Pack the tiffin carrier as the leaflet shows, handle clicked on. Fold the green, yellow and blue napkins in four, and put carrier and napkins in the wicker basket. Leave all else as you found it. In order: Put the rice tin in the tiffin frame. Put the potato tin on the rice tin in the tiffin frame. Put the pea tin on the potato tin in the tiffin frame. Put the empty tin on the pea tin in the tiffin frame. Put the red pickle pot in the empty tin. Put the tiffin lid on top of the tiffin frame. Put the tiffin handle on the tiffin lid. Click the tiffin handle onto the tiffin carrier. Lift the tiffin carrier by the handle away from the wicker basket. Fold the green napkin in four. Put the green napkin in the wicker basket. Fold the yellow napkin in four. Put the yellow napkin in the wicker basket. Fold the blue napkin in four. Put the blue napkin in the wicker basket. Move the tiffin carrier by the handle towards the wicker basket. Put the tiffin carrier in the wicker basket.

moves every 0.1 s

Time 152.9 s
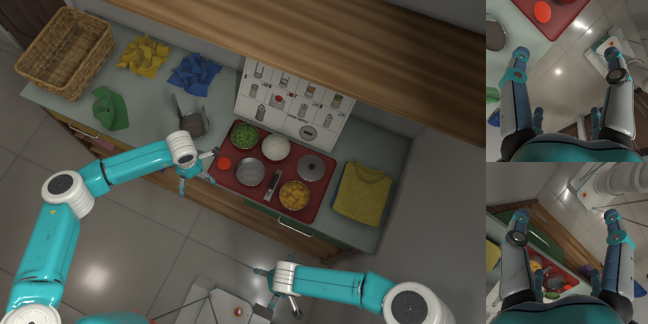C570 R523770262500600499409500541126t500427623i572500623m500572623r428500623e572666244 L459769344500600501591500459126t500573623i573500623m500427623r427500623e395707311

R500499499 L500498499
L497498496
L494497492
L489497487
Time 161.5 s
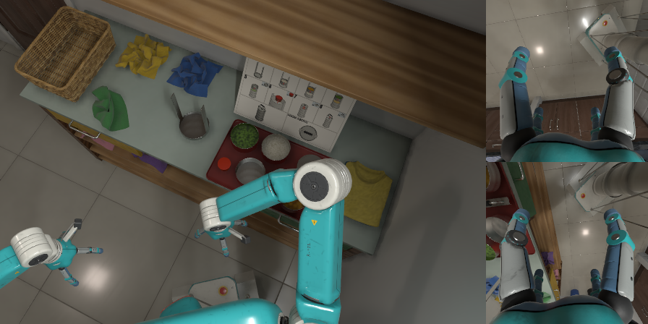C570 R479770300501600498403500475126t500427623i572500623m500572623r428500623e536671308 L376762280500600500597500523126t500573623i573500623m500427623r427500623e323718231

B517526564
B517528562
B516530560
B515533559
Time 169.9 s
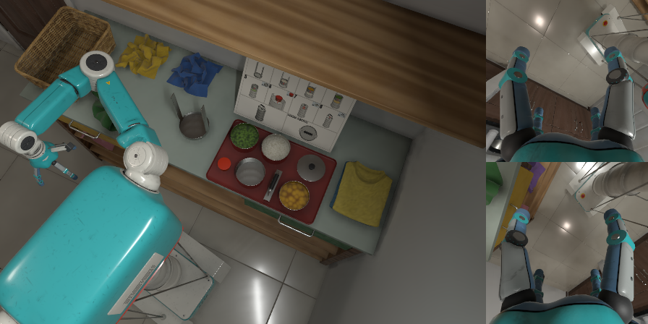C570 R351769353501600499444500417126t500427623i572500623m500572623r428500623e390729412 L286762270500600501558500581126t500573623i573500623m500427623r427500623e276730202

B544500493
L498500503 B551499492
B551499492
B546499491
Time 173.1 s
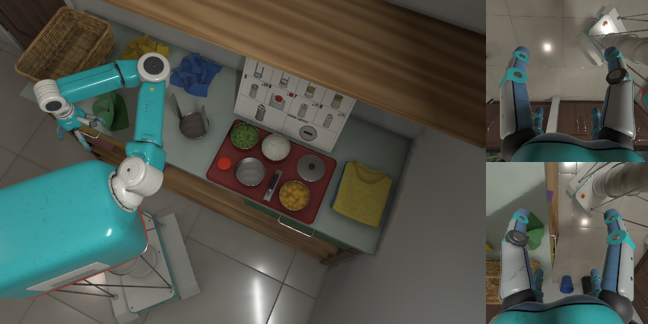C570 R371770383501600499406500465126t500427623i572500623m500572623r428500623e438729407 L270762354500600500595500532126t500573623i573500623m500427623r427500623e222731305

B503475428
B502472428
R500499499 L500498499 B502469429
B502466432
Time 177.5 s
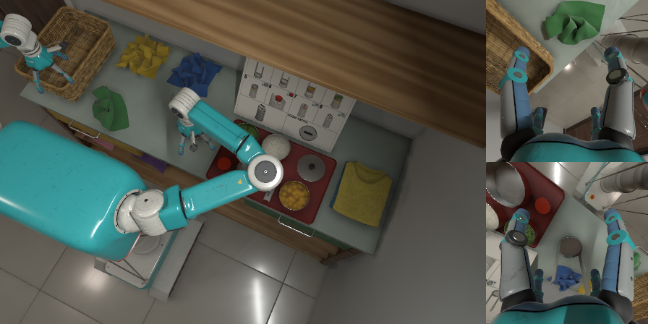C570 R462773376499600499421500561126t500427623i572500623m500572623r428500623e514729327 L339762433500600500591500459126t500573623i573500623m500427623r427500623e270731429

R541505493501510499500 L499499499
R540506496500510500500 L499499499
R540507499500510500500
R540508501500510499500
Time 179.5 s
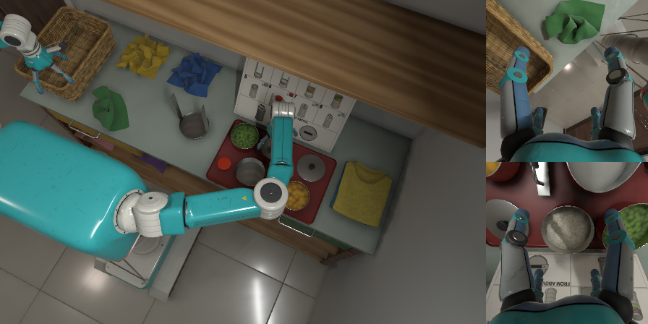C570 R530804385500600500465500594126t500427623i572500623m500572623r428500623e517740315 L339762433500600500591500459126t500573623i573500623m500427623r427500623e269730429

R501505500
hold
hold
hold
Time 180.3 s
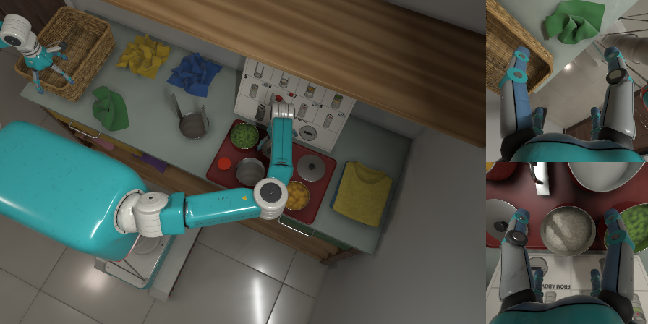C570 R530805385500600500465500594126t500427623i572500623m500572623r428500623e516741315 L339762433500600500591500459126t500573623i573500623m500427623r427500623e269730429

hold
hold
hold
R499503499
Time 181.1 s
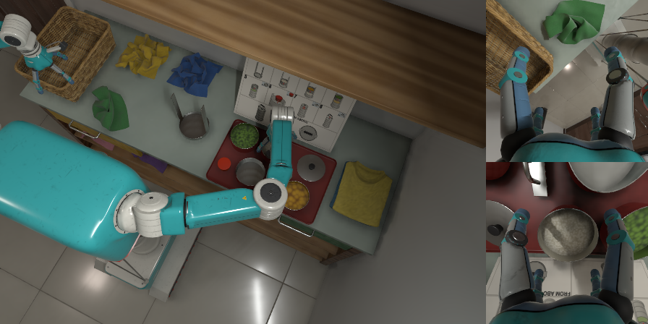C570 R530810385500600500466500594126t500427623i572500623m500572623r428500623e516743315 L339762433500600500591500459126t500573623i573500623m500427623r427500623e269730429

R499519499
R499517499
R500513500
R500510500
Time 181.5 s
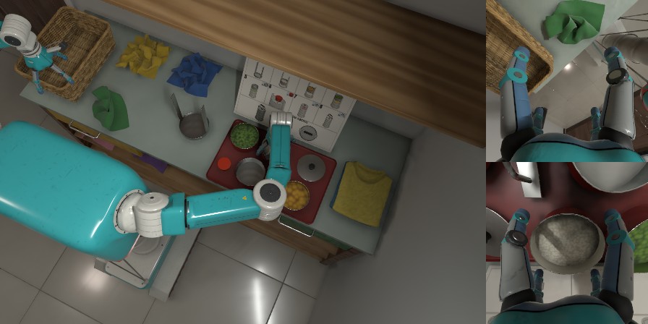C570 R530818385500600500466500594126t500427623i572500623m500572623r428500623e516747316 L339762433500600500591500459126t500573623i573500623m500427623r427500623e269730429

R500507499
hold
hold
hold
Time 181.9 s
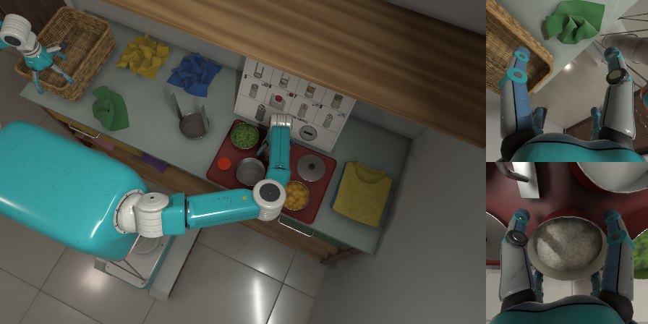C570 R530820385500600500466500594126t500427623i572500623m500572623r428500623e516748316 L339762433500600500591500459126t500573623i573500623m500427623r427500623e269730429

Rt500505500i495500500m500495500r505500500
hold
hold
Rt500504500i496500500m500496500r504500500
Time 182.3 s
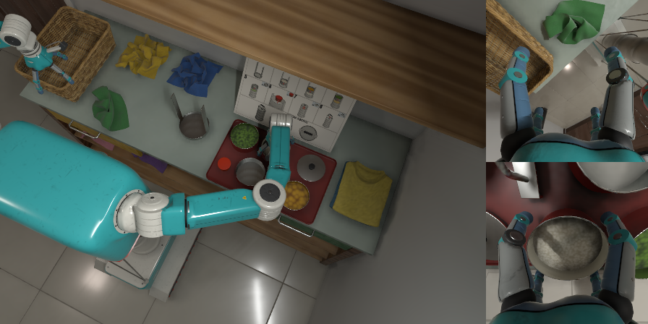C570 R530820385500600500466500594122t500432623i567500624m500567624r433500624e516748316 L339762433500600500591500459126t500573623i573500623m500427623r427500623e269730429

Ri496500500m500496500r504500500
Rt500503500i496500500m500496500r504500500
Rt500503500i496500500m500496500r504500500
Rt500503500i496500500m500496500r504500500
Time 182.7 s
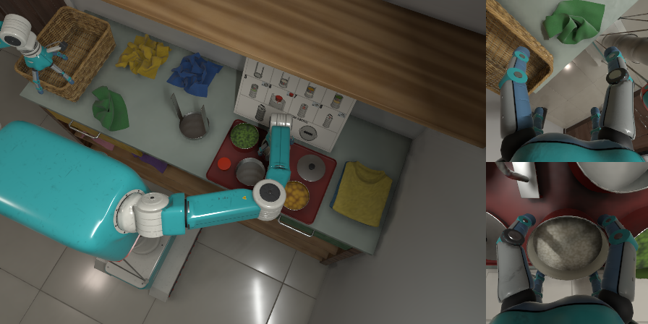C570 R530820385500600500466500594113t500436623i563500624m500563624r437500624e516748316 L339762433500600500591500459126t500573623i573500623m500427623r427500623e269730429

Rt500503500i496500500m500496500r504500500
Rt500503500i496500500m500496500r504500500
Rt500503500i502500500m500501500r504500500
Rt500503500i502500500r499500500
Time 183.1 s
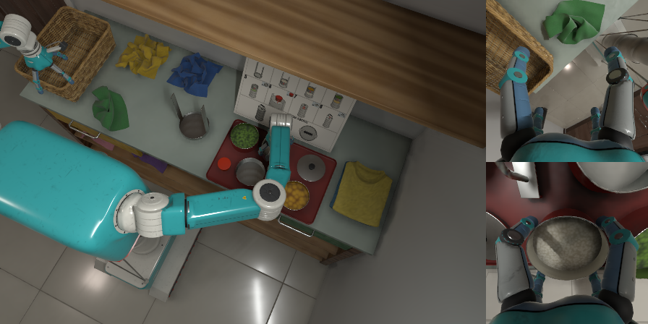C570 R530820385500600500466500594107t500440623i561500623m500560623r441500623e516748316 L339762433500600500591500459126t500573623i573500623m500427623r427500623e269730429

Ri494500501m500494501r505500501
Rt500512501i478500501m500478501r520500501
Rt500522500i464500498m500464498r535500498
Rt500526499i461500496m500461496r539500495
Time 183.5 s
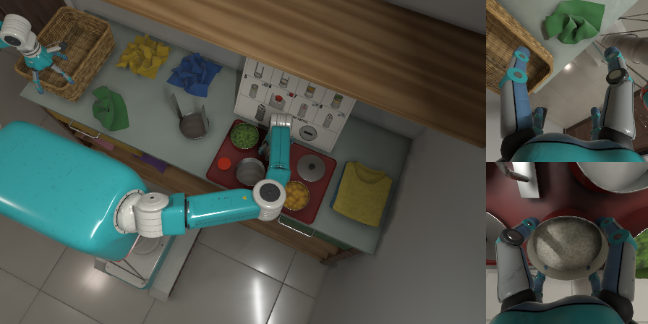C570 R530820385500600500466500594103t500442624i559500624m500558624r442500624e516748316 L339762433500600500591500459126t500573623i573500623m500427623r427500623e269730429

hold
hold
hold
hold
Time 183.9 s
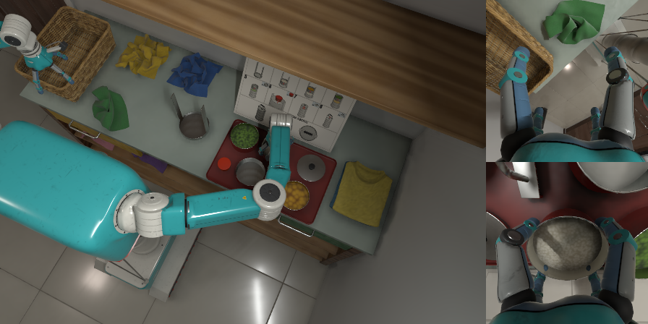C570 R530820385500600500466500594102t500442624i559500624m500558624r443500624e516748316 L339762433500600500591500459126t500573623i573500623m500427623r427500623e269730429

R499494500
R499488500
R500479500
R500473499
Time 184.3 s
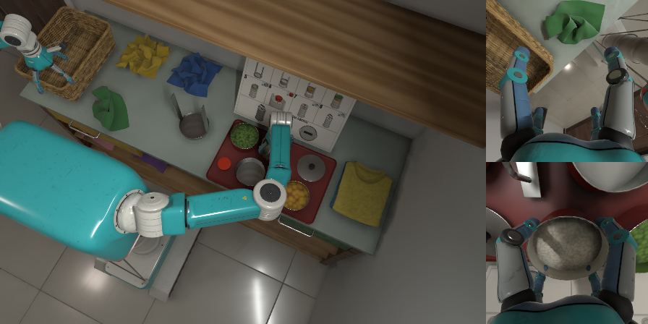C570 R530816385500600500466500594102t500442624i559500624m500558624r443500624e516746316 L339762433500600500591500459126t500573623i573500623m500427623r427500623e269730429

R499467499
R497464500e502481498
R493464502500499500500
R488466503
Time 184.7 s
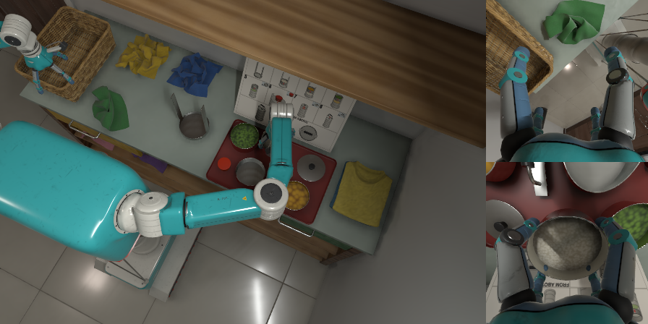C570 R529802386500600501465500594102t500442624i559500624m500558624r443500624e517739314 L339762433500600500591500459126t500573623i573500623m500427623r427500623e270731429

R482469504
R478471505
R474473507
R472474508i462499496r537499495
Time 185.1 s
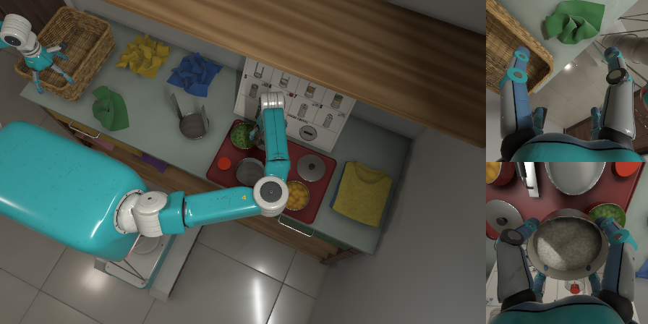C570 R520790388500600500465500594102t500442624i559500624m500558624r443500624e517735316 L339762433500600500591500459126t500573623i573500623m500427623r427500623e270731429

R471475508i462499496r537499495
R472475507i462499496r537499495
R471474508i462498496r537498495
R471474508i462498496r537498495
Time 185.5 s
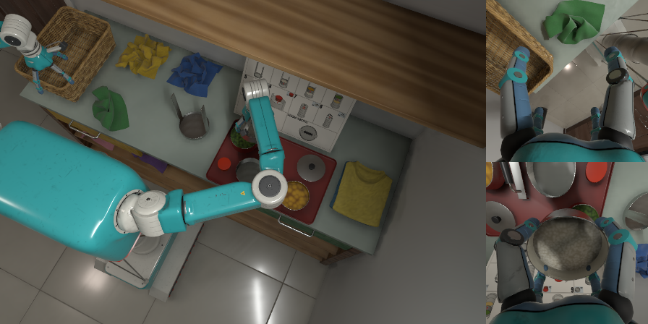C570 R507780392500600500465500594102t500442624i559500624m500558624r443500624e516732320 L339762433500600500591500459126t500573623i573500623m500427623r427500623e270731429

R471475508i462498496r537498495
R471476508i462498496r537498495
R471478508i462498496m499462496r537498495e495492516
R470480508i462498496m499462496r537498495e494490517
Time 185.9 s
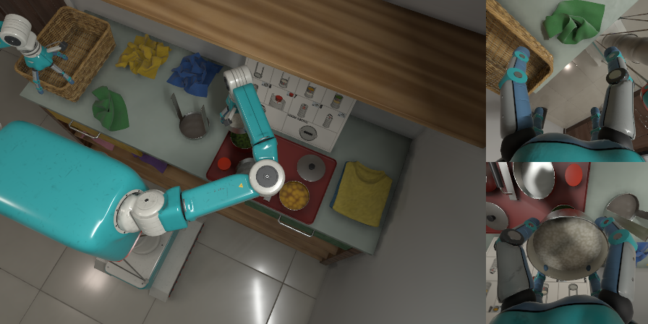C570 R495770396500600500465500594102t500442624i559500624m500558624r443500624e514729327 L339762433500600500591500459126t500573623i573500623m500427623r427500623e269730429

R469483509i462498496m499462496r537498495
R468486510i462498496m499462496r537498495
R468488511i462498496m499462496r537498495
R467490512i462498496m499462496r537498495
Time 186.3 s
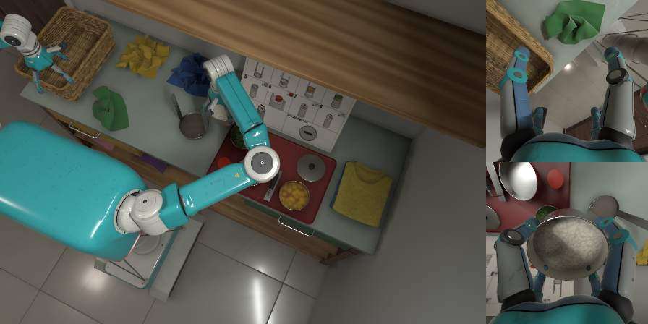C570 R482765401500600500465500594102t500442624i559500624m500558624r443500624e511727336 L339762433500600500591500459126t500573623i573500623m500427623r427500623e270731429

R466494512i462498496m499462496r537498495
R465496512i461498496m499462496r537498495
R465497513i461498496m499462496r537498495e485490523
R465497513i461498496m499462496r537498495e484488522
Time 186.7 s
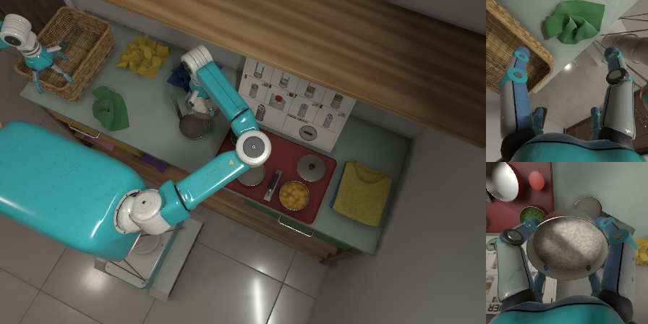C570 R467764407500600500465500594102t500442624i559500624m500558624r443500624e505725347 L339762433500600500591500459126t500573623i573500623m500427623r427500623e270731429

R468498511i462497496m499462496r537497495e485494520
R473498509i462497496m499462496r537497495e486498518
R478497508i462497496m499462496r537497495
R481498506i461497496m499462496r537497495
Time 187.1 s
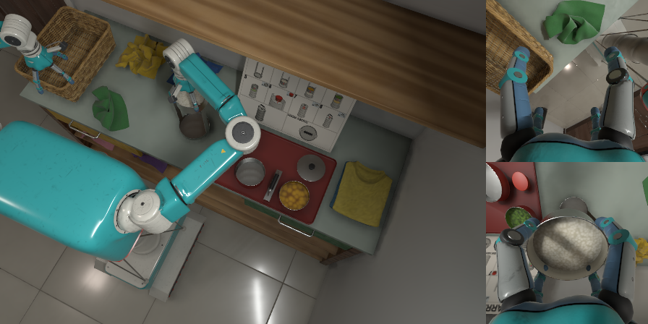C570 R455763412500600500465500594102t500442624i559500624m500558624r443500624e498723355 L339762433500600500591500459126t500573623i573500623m500427623r427500623e270731429

R486498504i461497496m499462496r537497495
R490498503i461497496m499462496r537497495
R495498501i461497496m499462496r537497495
Ri461497496m499462496r537497495
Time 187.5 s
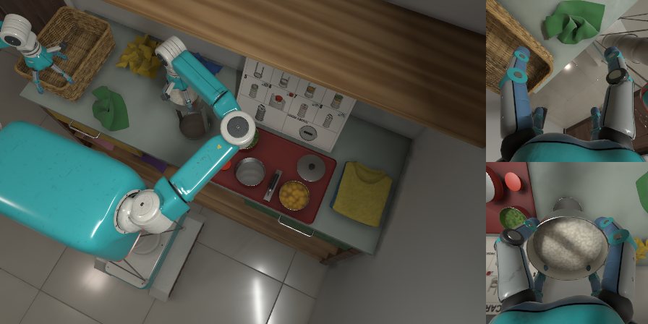C570 R450764413500600500465500594102t500442624i559500624m500558624r443500624e496723359 L339762433500600500591500459126t500573623i573500623m500427623r427500623e270731429

Ri461497496m499462496r537497495
Ri461497496m499462496r537497495
Ri461497496m499462496r537497495
R500499499500501500500i461497496m499462496r537497495
R500501500i461497496m499462496r537497495
R500503500i461497496m499462496r537497495
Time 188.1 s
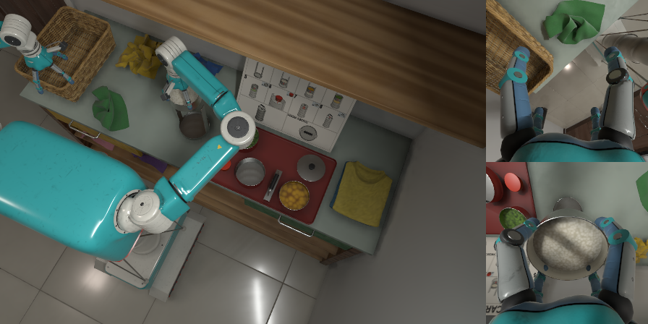C570 R451764413500600500466500594102t500442624i559500624m500558624r443500624e496724359 L339762433500600500591500459126t500573623i573500623m500427623r427500623e270731429

R500504500i461496496m499462496r537496495
R499505500i461496496m499462496r537496495
R499506499i461496496m499462496r537496495
R500508499i461496496m499462496r537496495
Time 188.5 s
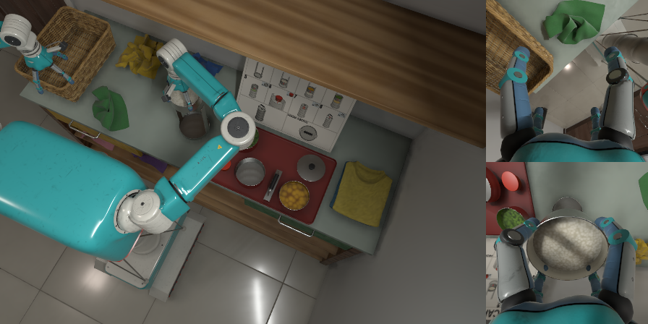C570 R450767414500600500465500594102t500442624i559500624m500558624r443500624e496725359 L339762433500600500591500459126t500573623i573500623m500427623r427500623e270731429

R500510499i461496496m499462496r537496495
R500512499501500500500i461496496m499462496r537496495
R499514499i461496496m499462496r537496495
R500515499i461496496m499462496r537496495
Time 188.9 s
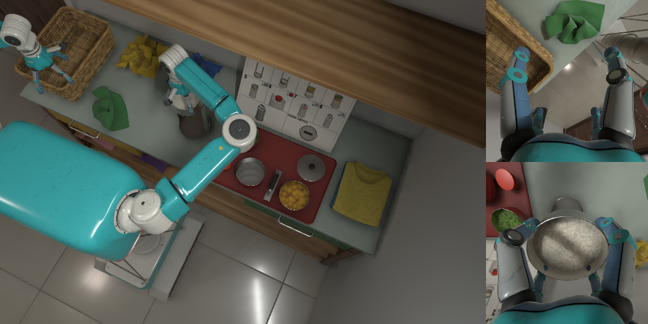C570 R451773414500600500466500594102t500442624i559500624m500558624r443500624e497729358 L339762433500600500591500459126t500573623i573500623m500427623r427500623e270731429

R500516499i461496496m499462496r537496495
R499518499i461496496m499462496r537496495
R499520499i461496496m499462496r537496495
R500521499i461496496m499463496r537496495
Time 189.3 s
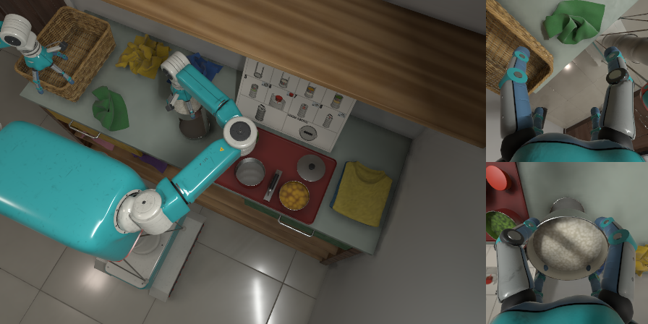C570 R451782414500600500466500594102t500442624i559500624m500558624r443500624e497733358 L339762433500600500591500459126t500573623i573500623m500427623r427500623e270731429

R500523499i461496496m499463496r537496495
R499523499i461496496m499463496r537496495
R499523499i461496496m499463496r537496495e500511499
R500523499i461496496m499463496r537496495e500510499
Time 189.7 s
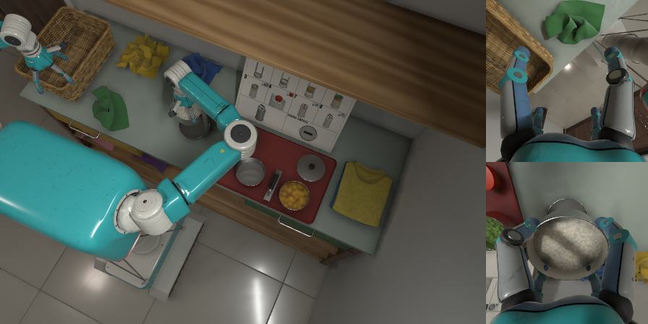C570 R451793414500600500466500594102t500442624i559500624m500558624r443500624e497739358 L339762433500600500591500459126t500573623i573500623m500427623r427500623e269730429

R500523499t500525499i461496496m499463496r537496495e499512500
R500523499i461496496m499463496r537496495e499512500
R499523499i461495496m499463496r537496495
R499520499i461495496m498463496r537495495
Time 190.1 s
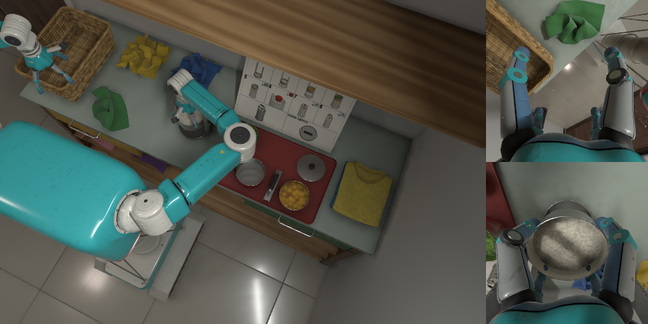C570 R451804414500600500466500594102t500442624i559500624m500558624r443500624e497744358 L339762433500600500591500459126t500573623i573500623m500427623r427500623e270731429

R500517499i462495496m498463496r537495495
R500514499i462495496m498463496r537495495
R500512499i462495496m498463496r537495495
R500508499i462495496m498463496r537495495
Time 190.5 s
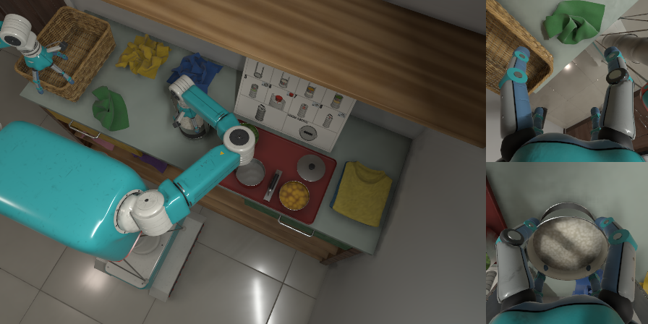C570 R451812414500600500466500594102t500442624i559500624m500558624r443500624e496749358 L339762433500600500591500459126t500573623i573500623m500427623r427500623e270731429

R499504499i462495496m498463496r537495495
R499501499i462495496m498463496r537495495
Ri462495496m498463496r537495495
Ri462495496m498463496r537495495
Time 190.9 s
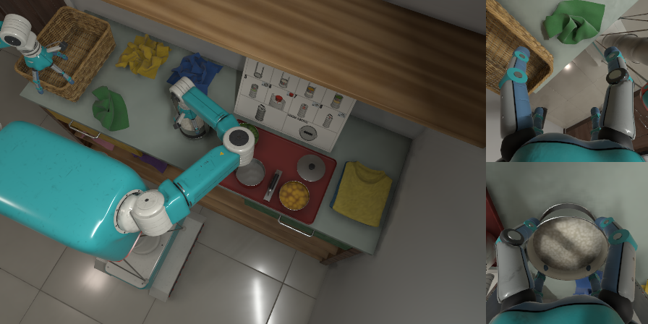C570 R451813414500600500466500594102t500442624i559500624m500558624r443500624e496750358 L339762433500600500591500459126t500573623i573500623m500427623r427500623e270731429

Ri462495496m498463496r537495495
Ri462495496m498463496r537495495
R500500499t500526499i462495496m498464496r537495495
R500502500i462495496m498464496r537495495
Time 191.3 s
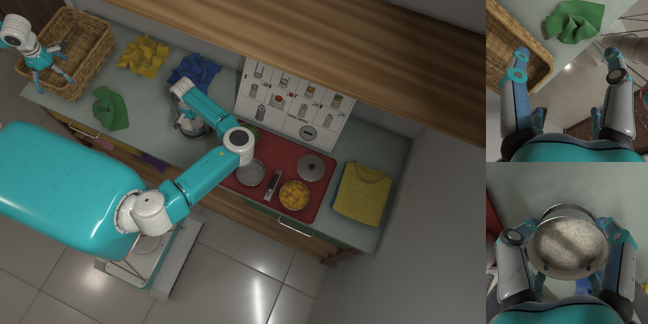C570 R451814414500600500466500594102t500442624i559500624m500558624r443500624e496750358 L339762433500600500591500459126t500573623i573500623m500427623r427500623e270731429

R500504500i462495496m498464496r537495495
R499505499i462495496m498464496r537495495
R499506499500499500500i462495496m498464496r537495495
R500507499i462495496m498464496r537495495
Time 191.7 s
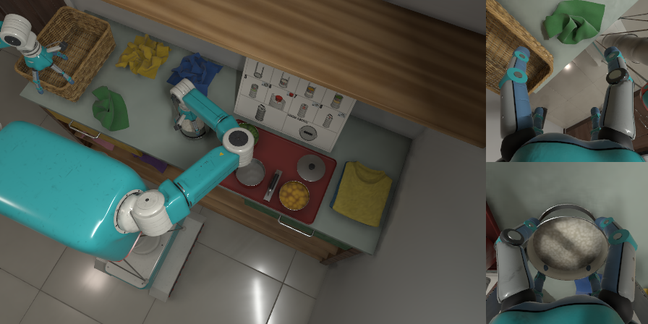C570 R451817414500600500465500594102t500442624i559500624m500558624r443500624e495751358 L339762433500600500591500459126t500573623i573500623m500427623r427500623e270731429

R500506499i462495496m498464496r537495495
R500504499i462495496m498464496r538495495
R499503499i462495496m498464496r538495495
R499502499i462495496m498464496r538495495
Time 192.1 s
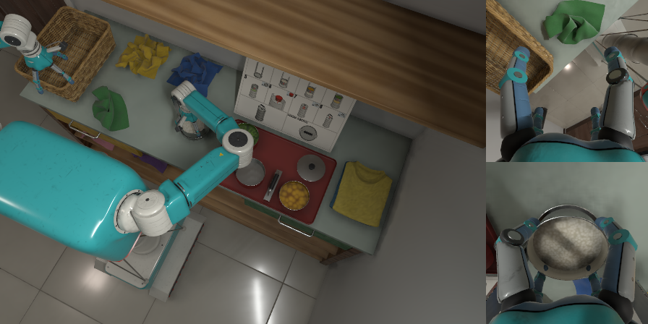C570 R451820414500600500465500594102t500442624i559500624m500558624r443500624e495753358 L339762433500600500591500459126t500573623i573500623m500427623r427500623e270731429

Ri462495496m498464496r538495495
Ri462495496m498464496r538495495
Ri462495496m498464496r538495495
R500499499500500500500i462495496m498464497r538495495
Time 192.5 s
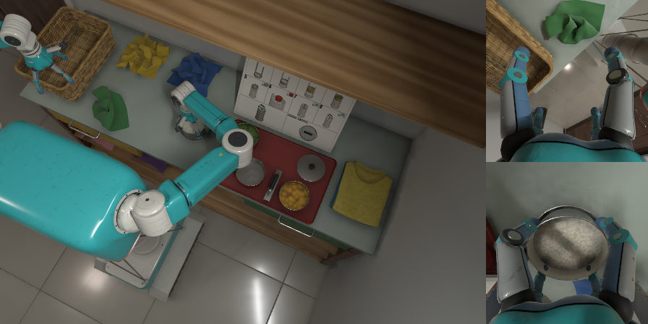C570 R451820414500600500465500594102t500442624i559500624m500558624r443500624e495753358 L339762433500600500591500459126t500573623i573500623m500427623r427500623e270731429

Rt500520500i471497499m499473499r529497498
Rt500507501i490499501m500491501r510499501
Rt500499500i501500500m500501500r499500500
Rt500498500i502500500m500502500r498500500
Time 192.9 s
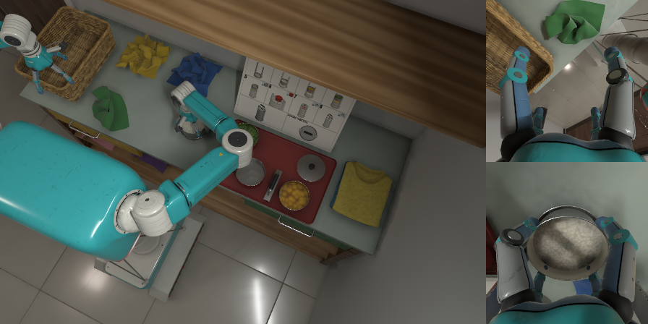C570 R451820414500600500465500594105t500441624i560500624m500559624r442500624e495753358 L339762433500600500591500459126t500573623i573500623m500427623r427500623e270731429

Rt500497500i503500500m500503500r497500500
Rt500496500i504500500m500504500r496500500
Rt500487500i511500500m500511500r488500500
hold
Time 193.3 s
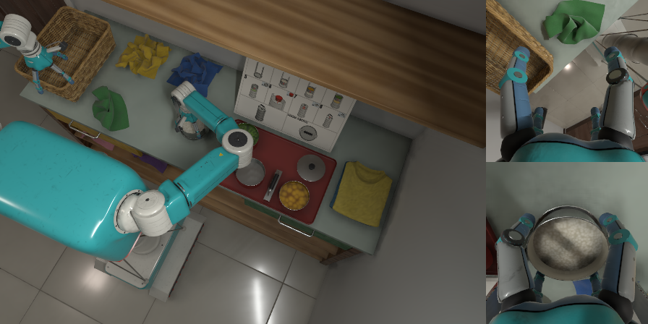C570 R451820414500600500465500594123t500431624i569500624m500568624r433500624e495753358 L339762433500600500591500459126t500573623i573500623m500427623r427500623e270731429

hold
hold
Rr499500500
Rt500501500
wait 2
